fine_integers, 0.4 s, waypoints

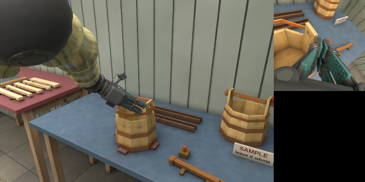R 693 -334 211, 72 -35 -60, -41 -91 4, 1. Camera 274 -903 563, 54 75 -37, 80 -59 -3
69254,-33374,21057,25765,-5260,12743,147

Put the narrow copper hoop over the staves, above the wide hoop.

69288,-33386,20318,25805,-5306,12765,12
